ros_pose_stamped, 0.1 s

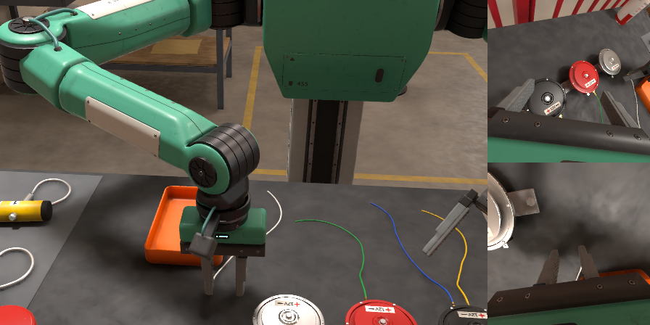R 586 -189 872, 0 0 -100, 2 -100 0, 32. L 661 113 971, 38 -60 -71, -63 -72 28, 110. Camera 1136 -127 1399, -86 -6 -51, -7 100 1
right_pose: {position: {x: 0.5862, y: -0.1889, z: 0.8718}, orientation: {x: -1.000, y: -0.012, z: 0.002, w: 0.002}}
right_gripper: {position: 0.0321}
left_pose: {position: {x: 0.6607, y: 0.1135, z: 0.9715}, orientation: {x: 0.882, y: -0.275, z: 0.290, w: 0.249}}
left_gripper: {position: 0.1100}

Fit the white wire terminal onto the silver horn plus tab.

right_pose: {position: {x: 0.5861, y: -0.1889, z: 0.8689}, orientation: {x: -1.000, y: -0.012, z: 0.002, w: 0.001}}
left_pose: {position: {x: 0.6607, y: 0.1136, z: 0.9715}, orientation: {x: 0.882, y: -0.275, z: 0.291, w: 0.249}}
